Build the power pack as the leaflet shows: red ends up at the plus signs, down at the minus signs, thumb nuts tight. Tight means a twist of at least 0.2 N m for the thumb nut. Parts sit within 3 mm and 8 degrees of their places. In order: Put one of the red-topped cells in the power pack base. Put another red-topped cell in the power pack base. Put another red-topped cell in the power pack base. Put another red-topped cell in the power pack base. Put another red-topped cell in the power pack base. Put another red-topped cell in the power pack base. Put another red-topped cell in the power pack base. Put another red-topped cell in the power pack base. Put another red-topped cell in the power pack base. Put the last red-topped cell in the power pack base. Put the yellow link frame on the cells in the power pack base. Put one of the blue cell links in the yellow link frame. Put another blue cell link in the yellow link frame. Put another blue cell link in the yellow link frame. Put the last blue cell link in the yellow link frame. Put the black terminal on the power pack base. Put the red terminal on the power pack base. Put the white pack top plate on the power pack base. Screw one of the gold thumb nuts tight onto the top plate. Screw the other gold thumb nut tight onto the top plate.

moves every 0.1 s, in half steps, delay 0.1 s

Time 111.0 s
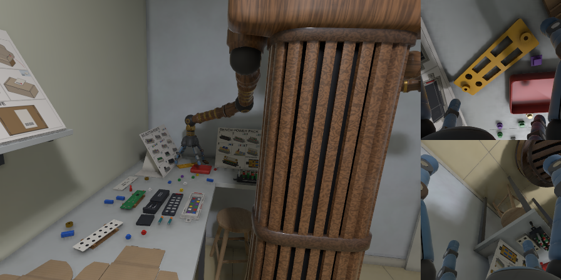C514 R690569557500600500400500508195t500390679i609500679m500609679r391500679e767479489 L470629634500600500586500552190t500605679i644500659m500395680r357500660e551522581

L497500497t500501499m500498499r495500496
L497514497r495500496e487502502
L499532499i503500497r496500496
L499536499r499500499
L497530497r498500498
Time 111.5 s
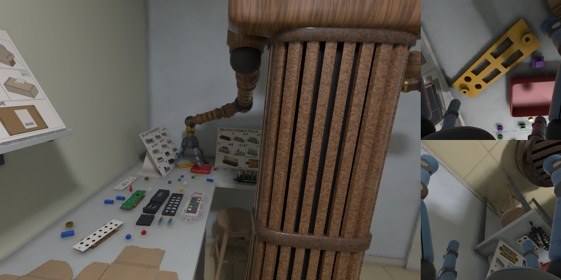C514 R690569556500600500400500508195t500390679i609500679m500609679r391500679e767479489 L470632635500600500586500552190t500605679i644500660m500395679r355500659e550523581

L499518499
hold
L500504497
Lt500497500i502500498m501502500r498500498
Lt500492500m500508500
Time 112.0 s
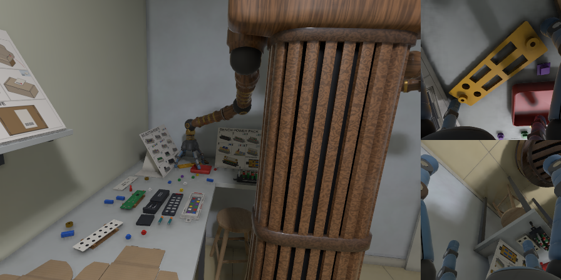C514 R690569556500600500400500508195t500390679i609500679m500609679r391500679e767479489 L470636635500600500586500552191t500605678i644500660m500395679r356500660e548525580

Lt500491501m500505501
Lt500494502i502500498m500509503r499500499
Lt500490503i498500501m500516504r502500502
Lt500488503i494500505m500520504r506500505
Li493500505r508500506
Li495500504r508500506
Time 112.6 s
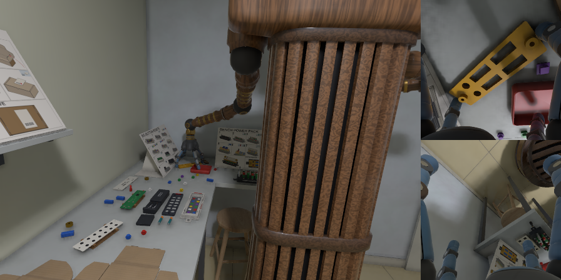C514 R690569556500600500400500508195t500390679i609500679m500609679r391500679e767479489 L470636635500600500586500552176t500598680i636500666m500402680r362500664e548525580

Lt500490501i495500503r506500504
Li494500504m500516502r502500501
L500506497
L500490497t500489501i494500503m500517502r497500498
L500468497
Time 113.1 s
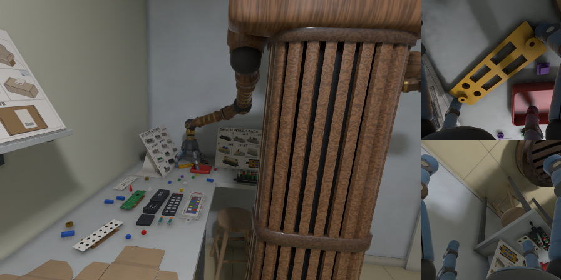C514 R690569557500600500400500508195t500390679i609500679m500609679r391500679e767479489 L470636634500600500586500552175t500597679i628500671m500403680r375500674e549525580

L499436499i496500502m500517502r496500497e518468513
L500414497i494500503e522456517
L518414486500504500500e542460511
L537428474499508499500e558472499
L562446462499512499500t500488502i497500501m500516502e577482487
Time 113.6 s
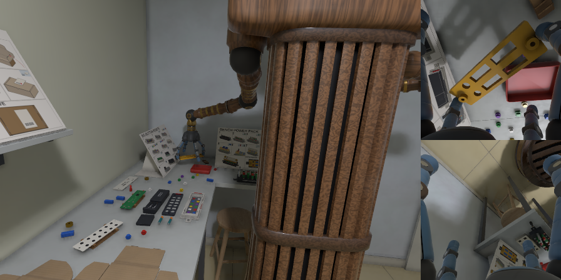C514 R690569556500600500400500508195t500390679i609500679m500609679r391500679e767479489 L473618633500600501587500550174t500598679i619500676m500403680r377500675e557517583

L577464451499514499500e590488476
L588478445497516500500i497500501e596494466
L591486442497518500500e594498459
L591492442499518499500e591500454
L591498442499516499500e586502448
